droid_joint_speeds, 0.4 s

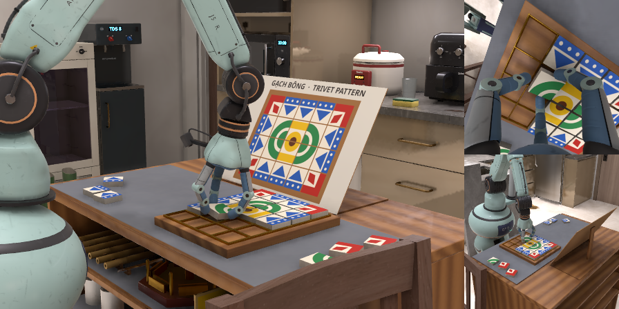R joints 18 24 123 14 37 -31, 339 -88 53, -12 16 -98, 99 2 -12, 47, tips 0 -28 145, 30 14 146, -29 13 146. Torso joints 286. Base. Camera -385 -1038 418, 61 76 -21, 78 -63 0

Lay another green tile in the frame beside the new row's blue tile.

[0.00, 0.00, 0.00, 0.00, 0.00, 0.00, 0.51, 0.000, -0.040, 0.004, 0.040, 0.023, 0.005, -0.041, 0.024, 0.004, 0.000, 0.000, 0.000, 0.000]
